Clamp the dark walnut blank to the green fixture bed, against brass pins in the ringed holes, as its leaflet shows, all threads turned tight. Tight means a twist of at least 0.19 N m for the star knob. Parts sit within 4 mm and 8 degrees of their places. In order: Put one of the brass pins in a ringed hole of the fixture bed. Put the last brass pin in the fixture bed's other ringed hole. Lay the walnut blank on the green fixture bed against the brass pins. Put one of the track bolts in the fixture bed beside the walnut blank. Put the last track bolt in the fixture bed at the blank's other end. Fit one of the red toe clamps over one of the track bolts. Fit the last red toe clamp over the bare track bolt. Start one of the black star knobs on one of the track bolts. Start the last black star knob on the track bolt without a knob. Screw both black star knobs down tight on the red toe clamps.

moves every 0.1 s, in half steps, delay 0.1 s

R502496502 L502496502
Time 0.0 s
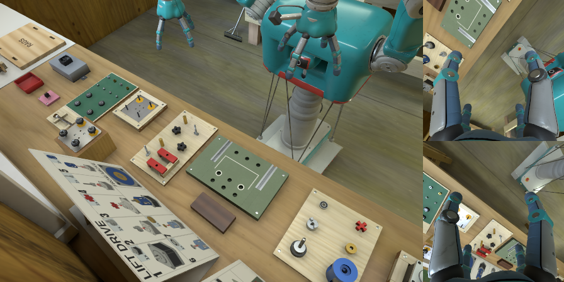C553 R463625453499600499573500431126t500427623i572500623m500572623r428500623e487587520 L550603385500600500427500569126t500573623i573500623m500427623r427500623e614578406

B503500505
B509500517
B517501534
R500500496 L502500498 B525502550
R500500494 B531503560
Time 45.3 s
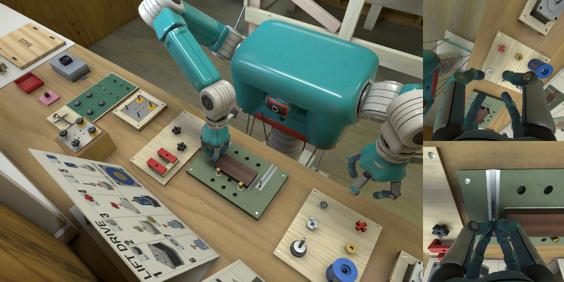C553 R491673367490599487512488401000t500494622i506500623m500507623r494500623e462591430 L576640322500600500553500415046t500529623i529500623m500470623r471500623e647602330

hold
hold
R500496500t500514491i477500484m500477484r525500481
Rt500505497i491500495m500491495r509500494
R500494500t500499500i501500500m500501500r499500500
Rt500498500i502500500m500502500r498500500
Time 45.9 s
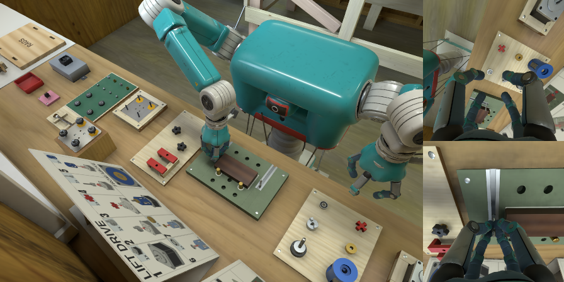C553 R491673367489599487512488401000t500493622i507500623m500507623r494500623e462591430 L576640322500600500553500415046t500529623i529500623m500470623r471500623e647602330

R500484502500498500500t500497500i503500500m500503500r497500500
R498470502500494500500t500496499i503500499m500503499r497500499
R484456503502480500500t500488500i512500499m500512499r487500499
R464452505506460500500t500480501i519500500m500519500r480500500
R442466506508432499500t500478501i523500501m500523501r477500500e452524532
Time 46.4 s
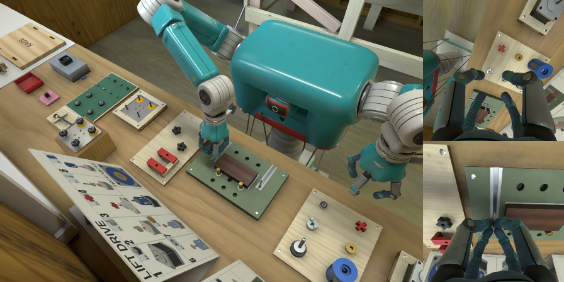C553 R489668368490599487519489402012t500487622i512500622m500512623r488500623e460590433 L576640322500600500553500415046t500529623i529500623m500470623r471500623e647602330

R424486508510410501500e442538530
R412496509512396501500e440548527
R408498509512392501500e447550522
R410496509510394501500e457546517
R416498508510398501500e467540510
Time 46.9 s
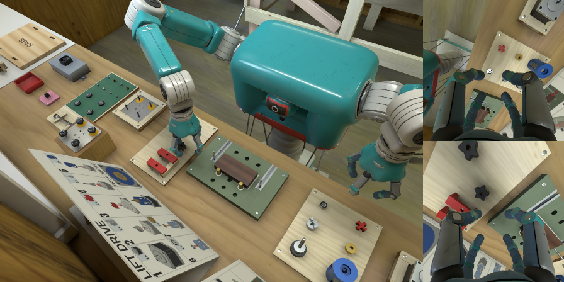C553 R469664369498600492584497445056t500465623i535500623m500535624r466500623e446600441 L576640322500600500553500415046t500529623i529500623m500470623r471500623e647602330

R430504505510412501500e476534504
R446512506508432501500e484528497
R470520504504460500500e488520499
R488522503500482500500e494512496
R498514500
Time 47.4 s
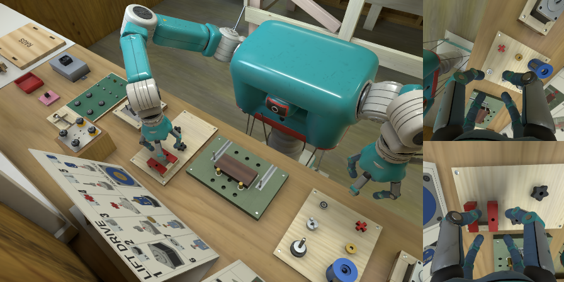C553 R452667371500600500599500511057t500465623i535500623m500535624r465500623e439609442 L576640322500600500553500415046t500529623i529500623m500470623r471500623e647602330

hold
R502498502
hold
R502500502t500504500i495500500m500495500r504500500
R502510502t500505500i494500500m500494500r505500500
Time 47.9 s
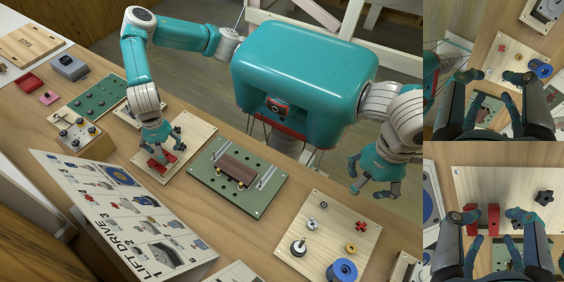C553 R452669371500600500599500513057t500465623i535500623m500535624r465500623e439610442 L576640322500600500553500415046t500529623i529500623m500470623r471500623e647602330

R502522502t500505500i494500500m500494500
R502528502502502502500t500505500i494500500m500494500r505500500
R502526502t500505500i494500500m500494500r505500500
R502516502500502500500t500505500i494500500m500494500r505500500
Rt500505500i494500500m500494500r505500500
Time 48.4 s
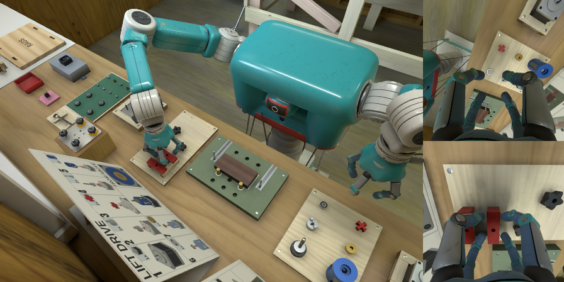C553 R452675371499600501599501512041t500472623i527500624m500527624r472500623e438612441 L576640322500600500553500415046t500529623i529500623m500470623r471500623e647602330

Rt500505500i494500500m500494500r505500500
Rt500503500i494500499m500494499r505500500
Rt500503499i495500498m500495498r503500499
Rt500508496i488500494m500488494r511500495
Rt500513494i481500491m500482491r518500492
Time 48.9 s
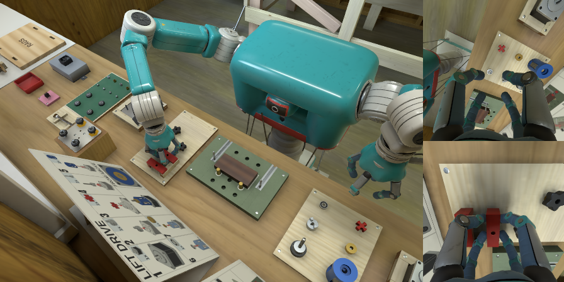C553 R452676371500600500599500512032t500476624i522500624m500522624r476500624e438612441 L576640322500600500553500415046t500529623i529500623m500470623r471500623e647602330

R500494502t500514493i480500490m500481490r520500491
R500482502m500482491r519500491
R502466500t500513494
R510444497500510500500
R521430492500524500500r518500492e522466494
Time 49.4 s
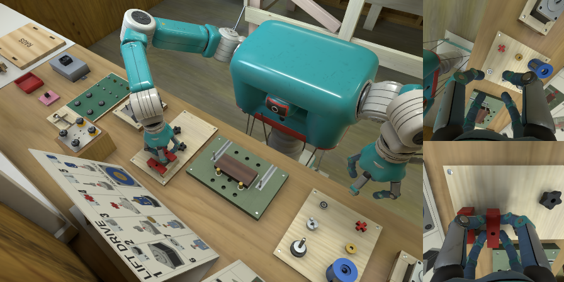C553 R452672371500600500599500512028t500478622i520500623m500520622r478500622e438611442 L576640322500600500553500415046t500529623i529500623m500470623r471500623e647602330

R543442483500550502500e533460482
R564464473500578502500e540464467
R580484468500598502500e545468457
R588494465500608502500e553468454
R590498465500612500500e559468452
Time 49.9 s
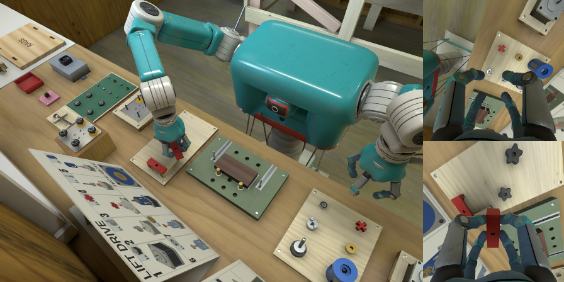C553 R465661366499600500591501458028t500478622i520500623m500520622r478500622e447602435 L576640322500600500553500415046t500529623i529500623m500470623r471500623e647602330

R590498463500612500500e565470453
R588496463500612502500e571472453
R588498465500612502500e575476454
R588498465498612502500e579478458
R588498465498612502500e577488458
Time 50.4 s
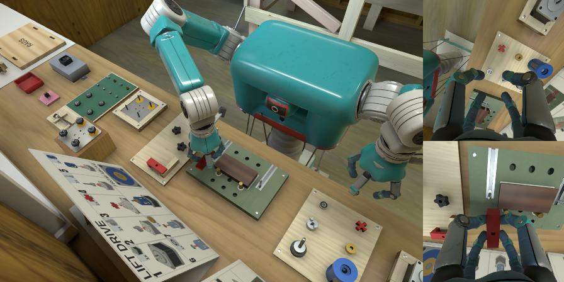C553 R489661356500600501512501401028t500478622i520500623m500520622r478500622e465594423 L576640322500600500553500415046t500529623i529500623m500470623r471500623e647602330

R588498463500612500500e565506455
R590498463500610500500e555520454
R588498465500610502500e551526454
R584498468498606502500e555524460
R570502473498590500500e549524464
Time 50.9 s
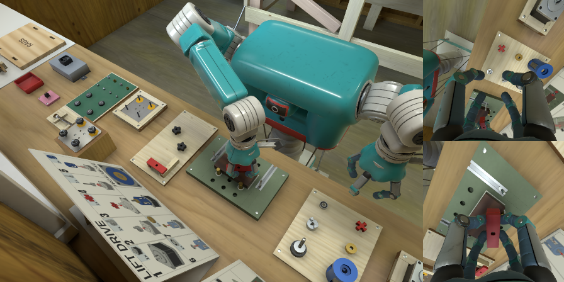C553 R512661346499600501421500438028t500478622i520500623m500520622r478500622e483596410 L576640322500600500553500415046t500529623i529500623m500470623r471500623e647602330

R555508478498570500500e536526471
R531516488500542500500e512526479
R516522495500518500500
R504516500i481499491r518499491
hold
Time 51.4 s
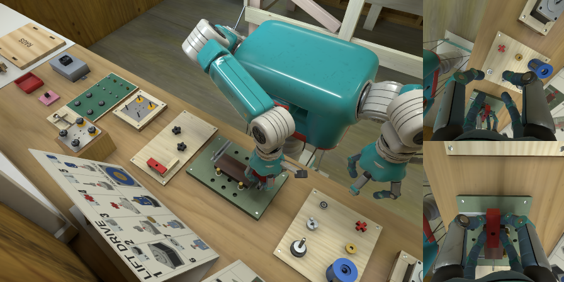C553 R525665341500600500401500487028t500478622i520500623m500520622r478500622e491603404 L576640322500600500553500415046t500529623i529500623m500470623r471500623e647602330

hold
Ri481499491m500483492r518499492
Ri481499491r518499492
R502500500i481499491r518499491
R502502500i481499491r518499491
R500506500i481499491r518499491
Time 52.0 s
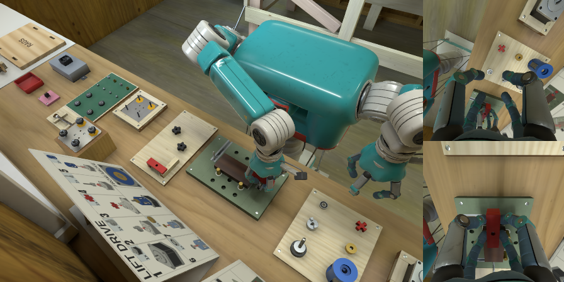C553 R525666341500600500401500487028t500478622i520500623m500520622r478500622e491603403 L576640322500600500553500415046t500529623i529500623m500470623r471500623e647602330

R500506500i481499491r518499491
R500506502i481499490r518499491
R502504502i481498490r518498491
Ri481498490r518498491
Ri481498491r518498491
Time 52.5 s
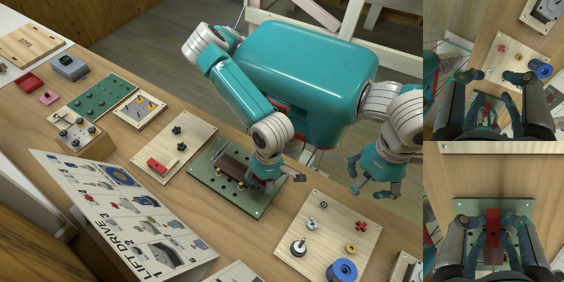C553 R525668341500600500401500487028t500478622i520500623m500520622r478500622e490604403 L576640322500600500553500415046t500529623i529500623m500470623r471500623e647602330

R500498500i482498491r518498491
Ri482498491r518498491
Ri481498491r518498491
R502496502i481498491r518498491
Ri481498491r518498491
R504496502i481498491r518498491
Ri481498491r518498491
Ri481498491r518498491
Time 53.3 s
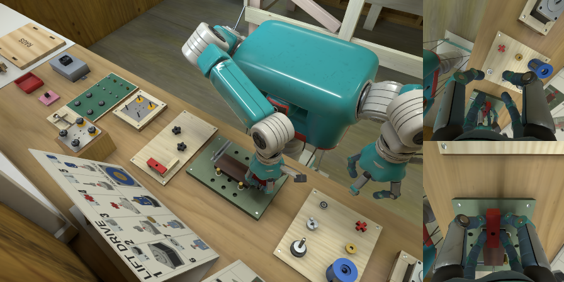C553 R525669340500600500401500487028t500478622i520500623m500520622r478500622e490604403 L576640322500600500553500415046t500529623i529500623m500470623r471500623e647602330

Ri481498491r518498491
Ri481498491r518498491
R500502502i481498491r518498491
R500510502i481498491r518498491
R500516502i481498491r518498491
R502518502i481498491r518498491
R502514502i481498491r518498491
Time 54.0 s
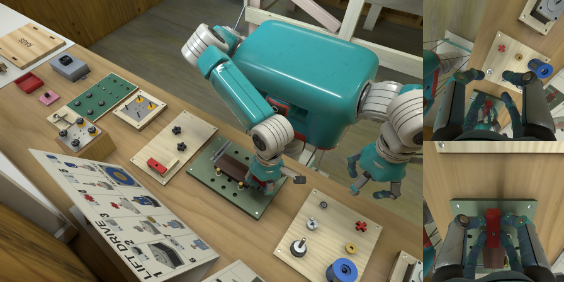C553 R525671340500600500401500487028t500478622i520500623m500520622r478500622e490605402 L576640322500600500553500415046t500529623i529500623m500470623r471500623e647602330

Ri481498491r518498491
R500500502i481498491r518498491
Ri481498491r518498491
Ri481498491r518498491
Ri481498491r518498491
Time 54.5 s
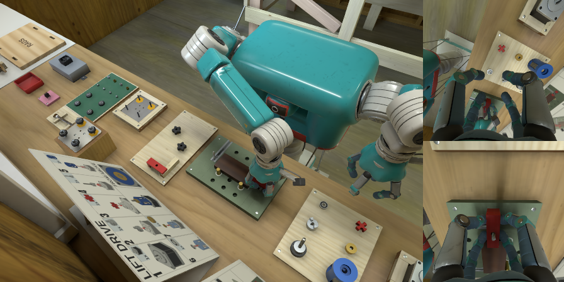C553 R525673341500600500401500487028t500478622i520500623m500520622r478500622e490606402 L576640322500600500553500415046t500529623i529500623m500470623r471500623e647602330

Ri481498491r518498491
R500498500i481498491r518498491
Ri481497491r518497491
Ri481497491r518497491
Ri481497491r518497491
Ri481497491r518497491
Rt500510496i486498494m500487495r514498494
Rt500503498i495499498m500496498r505499498
R500496502t500499500i501500500m500501500r499500500
Rt500498500i502500500m500502500r498500500
R500494500t500497500i503500500m500503500r497500500
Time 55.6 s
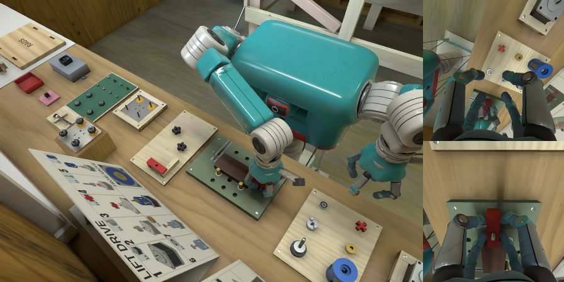C553 R525673340500600500401500487032t500477623i522500623m500522623r476500623e490606402 L576640322500600500553500415046t500529623i529500623m500470623r471500623e647602330

R500484500500498500500t500496500i504500500m500504500r497500500
R498472502500494500500t500488500i513500500m500513500r489500500
R484458507500480500500t500491500i511500500
R465452511500462500500m500508500r493500500
R441464516500436498500e449488522
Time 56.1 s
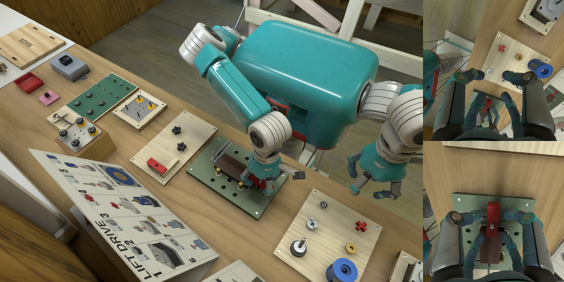C553 R522667341500600500403500477054t500466623i533500623m500533623r466500623e489604403 L576640322500600500553500415046t500529623i529500623m500470623r471500623e647602330

R423486522500414498500e432498525
R412496525500402500500e420510528
R408496527500396500500e416518530
R408496527500392498500e418520534
R406496527500390498500e424522536
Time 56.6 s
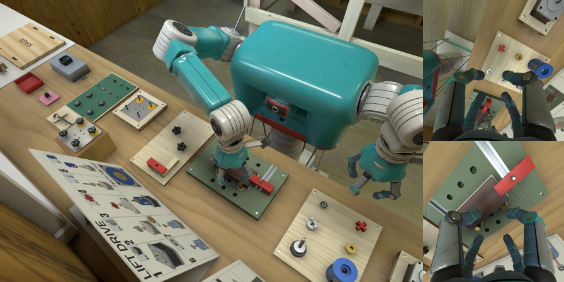C553 R500664347500600500452500412056t500465623i535500623m500535623r465500623e470605410 L576640322500600500553500415046t500529623i529500623m500470623r471500623e647602330

R406498525500390500500e431524539
R406498525500392500500e437528537
R406496527500392500500e441528539
R406496527500392498500e447526540
R408496527500390498500e453526538
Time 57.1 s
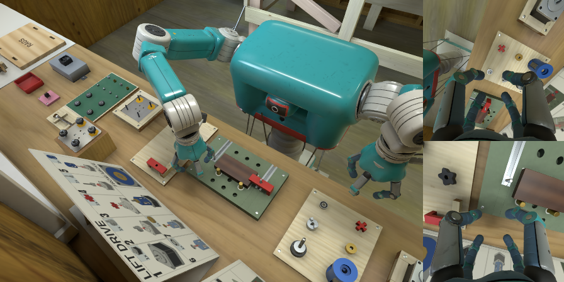C553 R474664354500600500548500412056t500465623i535500623m500535623r465500623e451611421 L576640322500600500553500415046t500529623i529500623m500470623r471500623e647602330

R408496525500390500500e459526537
R410496525498394500500e463524537
R416498524500402500500e468524532
R429504519500418500500e478518524
R447514514500438500500
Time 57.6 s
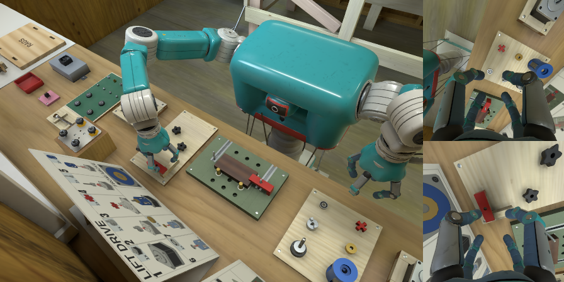C553 R450664360500600500599500487056t500465623i535500623m500535623r465500623e440618431 L576640322500600500553500415046t500529623i529500623m500470623r471500623e647602330

R471522508500462500500
R488522505500484500500
R500514502
hold
R502498502
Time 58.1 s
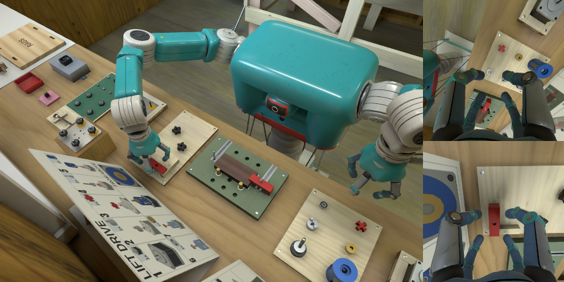C553 R444669362500600501599500510056t500465623i535500623m500535623r465500623e437622433 L576640322500600500553500415046t500529623i529500623m500470623r471500623e647602330

hold
R500498502t500503500i496500500m500496500r503500500
R502508502498498500500t500504500i495500500m500495500r504500500
R502520502i495500500m500495500r504500500
R502526504t500504500i495500500m500495500r504500500
R502526504t500504500i495500500m500495500r504500500
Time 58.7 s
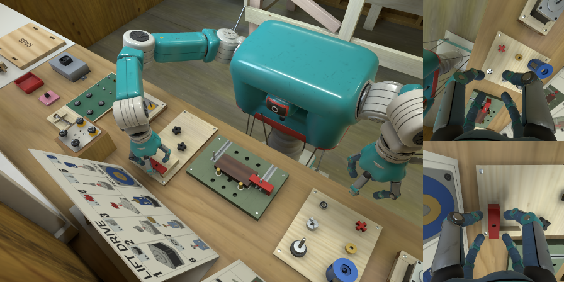C553 R445671362500600500599500511049t500468623i531500623m500531623r468500623e436623434 L576640322500600500553500415046t500529623i529500623m500470623r471500623e647602330

R502516502500498502500i495500500m500495500r504500500
Rt500504500i495500500m500495500r504500500
R502498502500500500500t500504500i495500500m500495500r504500500
Ri495500500m500495500r504500501
Rt500504501i495500500m500495500r504500501
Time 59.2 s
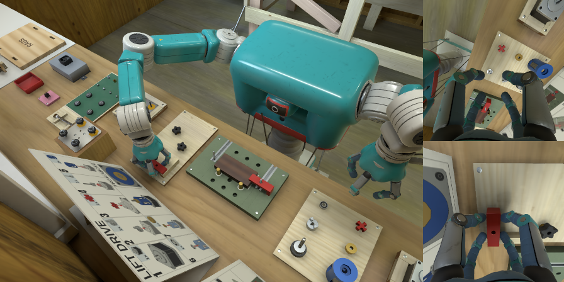C553 R445676362499600500599501512036t500474623i524500623m500524623r473500623e436625434 L576640322500600500553500415046t500529623i529500623m500470623r471500623e647602330

Rt500499500i499500500m500495500r505500500
Rt500504498i493500497m500493497r507500497
R500494500t500509496i485500493m500486493r514500494
R500482500t500514494i480500490m500481489r519500490
R504464502i482500492m500482491
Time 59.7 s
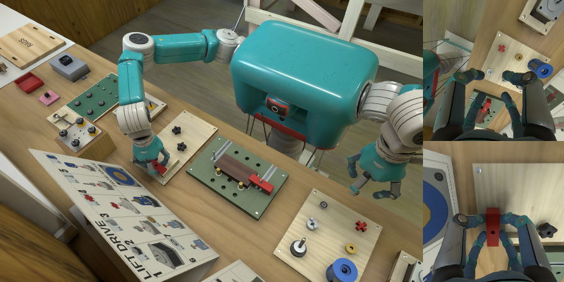C553 R445675362500600500599500512030t500476622i520500623m500520623r476500623e436625434 L576640322500600500553500415046t500529623i529500623m500470623r471500623e647602330

R514442503t500512495i483500492
R529430506r517500492e514464499
R553444510e514464501
R575464514
R596484517
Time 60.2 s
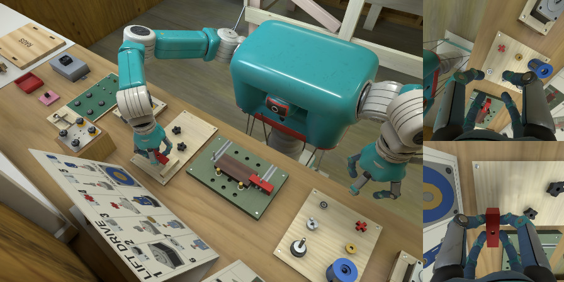C553 R451663363500600500599500512029t500477622i520500622m500519622r477500622e438618434 L576640322500600500553500415046t500529623i529500623m500470623r471500623e647602330

R612492518
R618496519
R612498518e526478476
R591502515500500500500
R565508511
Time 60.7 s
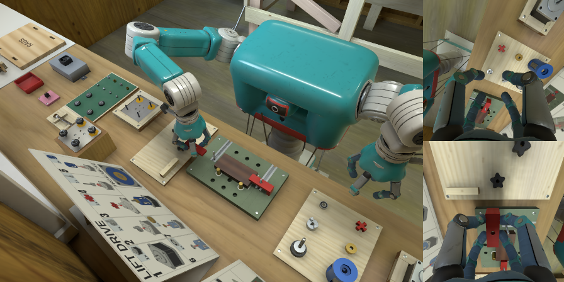C553 R479661367500600499599501512029t500477622i520500622m500519622r477500622e443613430 L576640322500600500553500415046t500529623i529500623m500470623r471500623e647602330

R539518507
R518522503
R506516502
Ri484499492r517499492
hold
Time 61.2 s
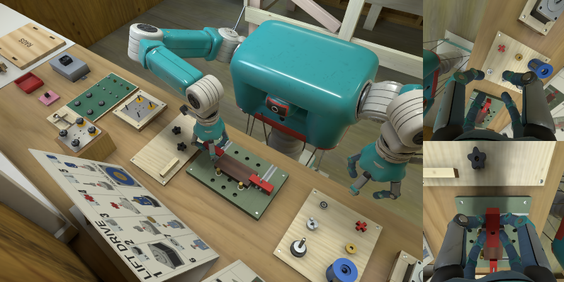C553 R489665369500600499599501512029t500477622i520500622m500519622r477500622e445614426 L576640322500600500553500415046t500529623i529500623m500470623r471500623e647602330

Ri484499492r517499492
R500498502i484499492m499484492r517499492
R500502502500498500500i484499492r517499492
R500506502i484499492r517499492
R500508502i484498492r517498492
R502508502i484498492r517498492
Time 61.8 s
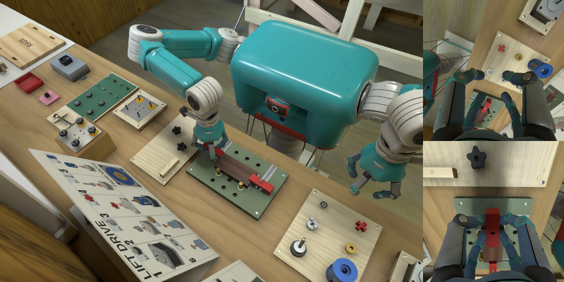C553 R489667369500600500599500513029t500477622i520500622m500519622r477500622e445614426 L576640322500600500553500415046t500529623i529500623m500470623r471500623e647602330

R502506502i484498492r517498492
R500504502i484498492m499484492r517498492
R500502500t500512494i484498492m499484492r517498492
Ri484498492m499484492r517498492
Ri484498492m499484492r517498492
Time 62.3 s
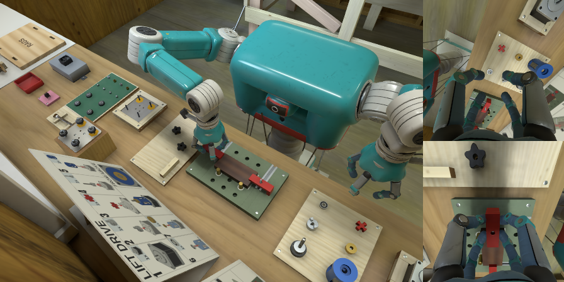C553 R489669369500600499599500513029t500477622i520500622m500519622r477500622e445615426 L576640322500600500553500415046t500529623i529500623m500470623r471500623e647602330

Rt500512495i484498492m499483492r517498492
R500498502i484498492m499483492r517498492
R500506502i484498492m499483492r517498492
R500514502i484498493m499483492r517498492
R500518502i484498493m499483492r517498492
R502516502i484498493m499483492r517498492
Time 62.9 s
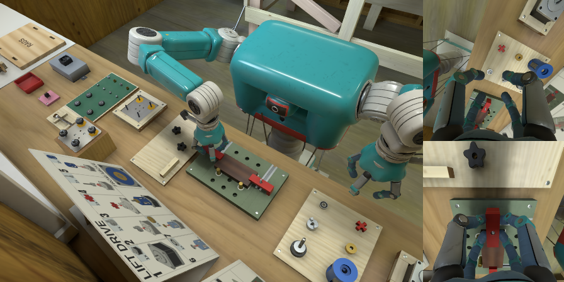C553 R489671369500600500599500513029t500477622i520500622m500519622r477500622e444616426 L576640322500600500553500415046t500529623i529500623m500470623r471500623e647602330

R502508502i484498492m499483492r517498492
Ri484498492m499483492r517498492
Ri484498492m499483492r517498492
Ri484498493m499483492r518498492
Rt500509496i488498494m499487494r513498494
Rt500503499i496499499m500496499r505499499
